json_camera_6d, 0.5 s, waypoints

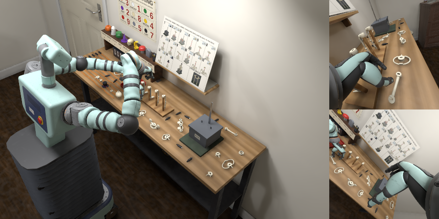R -93 -139 1603, -1 73 68, 72 -47 51, 61, tips 13 -11 103, 13 89 104, 5 37 63. L -173 -72 2059, -13 93 34, -95 -21 21, 16, tips 13 -20 104, 13 -59 105, 5 -37 62. Base. Camera 1409, 1 -73 -68
{"right": {"position": [-0.093, -0.139, 1.603], "rotation": [-0.697, -0.493, 0.521, 0.717, -0.470, 0.514], "gripper": 0.061, "thumb": [0.013, -0.011, 0.103], "index": [0.013, 0.089, 0.104], "middle": [0.005, 0.037, 0.063]}, "left": {"position": [-0.173, -0.072, 2.059], "rotation": [-0.268, 0.296, -0.917, -0.954, -0.212, 0.210], "gripper": 0.016, "thumb": [0.013, -0.020, 0.104], "index": [0.013, -0.059, 0.105], "middle": [0.005, -0.037, 0.062]}, "base": [0.000, 0.000, 0.000]}

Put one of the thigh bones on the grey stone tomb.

{"right": {"position": [-0.093, -0.139, 1.603], "rotation": [-0.697, -0.492, 0.521, 0.717, -0.471, 0.514], "gripper": 0.061, "thumb": [0.013, -0.010, 0.103], "index": [0.014, 0.089, 0.104], "middle": [0.005, 0.037, 0.063]}, "left": {"position": [-0.179, -0.030, 2.060], "rotation": [-0.276, 0.286, -0.918, -0.951, -0.217, 0.218], "gripper": 0.016, "thumb": [0.013, -0.019, 0.104], "index": [0.012, -0.060, 0.105], "middle": [0.005, -0.037, 0.062]}, "base": [0.000, 0.000, 0.000]}
